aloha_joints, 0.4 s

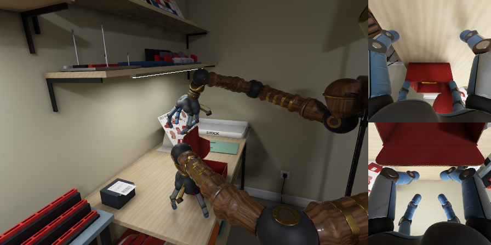R joints 50 102 -76 95 80 -90 16, 813 -321 1112, 41 -12 -90, 81 49 31, 75, tips 0 -47 179, 48 0 179, 0 48 179, -47 0 179. L joints 20 82 -86 80 99 -76 -94, 726 -90 859, -12 -39 -91, 86 41 -29, 184, tips 0 102 179, 102 0 179, 0 -102 179, -102 0 179. Torso joints 191. Base. Camera 664 695 1439, 12 -95 -29, -99 -11 -4
[0.355, 1.429, -1.501, 1.399, 1.735, -1.329, -1.643, 0.94, 0.000, 0.102, 0.179, 0.102, 0.000, 0.179, 0.000, -0.102, 0.179, -0.102, 0.000, 0.179, 0.881, 1.778, -1.327, 1.653, 1.400, -1.579, 0.286, 0.39, 0.000, -0.047, 0.179, 0.048, 0.000, 0.179, 0.000, 0.048, 0.179, -0.047, 0.000, 0.179, 0.191, 0.000, 0.000, 0.000]

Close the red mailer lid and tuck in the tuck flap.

[0.344, 1.438, -1.520, 1.402, 1.712, -1.331, -1.628, 0.87, 0.000, 0.102, 0.179, 0.102, 0.000, 0.179, 0.002, -0.085, 0.182, -0.095, 0.000, 0.180, 0.883, 1.775, -1.328, 1.658, 1.396, -1.576, 0.289, 0.39, 0.000, -0.047, 0.179, 0.048, 0.000, 0.179, 0.000, 0.047, 0.179, -0.047, 0.000, 0.179, 0.191, 0.000, 0.000, 0.000]
